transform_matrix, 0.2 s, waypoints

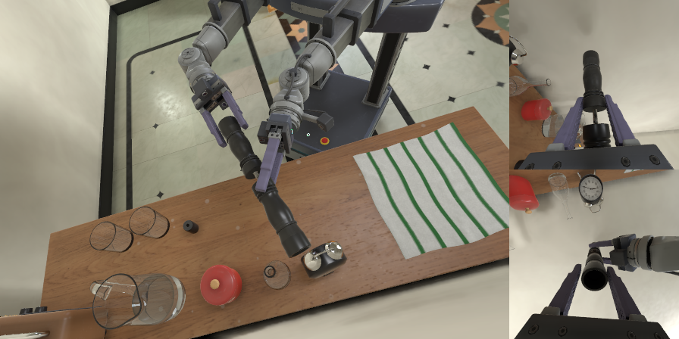R 729 53 296, 53 85 0, -80 50 35, 48. L 805 177 295, 96 26 0, 0 -1 100, 40. Camera 909 320 723, -27 -37 -89, -52 83 -20
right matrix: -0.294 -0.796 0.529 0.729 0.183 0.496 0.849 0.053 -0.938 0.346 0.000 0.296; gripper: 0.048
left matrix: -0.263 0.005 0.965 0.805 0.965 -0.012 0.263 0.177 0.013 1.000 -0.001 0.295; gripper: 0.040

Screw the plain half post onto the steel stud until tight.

right matrix: 0.180 -0.830 0.528 0.729 -0.111 0.517 0.849 0.052 -0.977 -0.211 0.000 0.296
left matrix: -0.263 0.004 0.965 0.805 0.965 -0.012 0.263 0.177 0.012 1.000 -0.001 0.296; gripper: 0.030
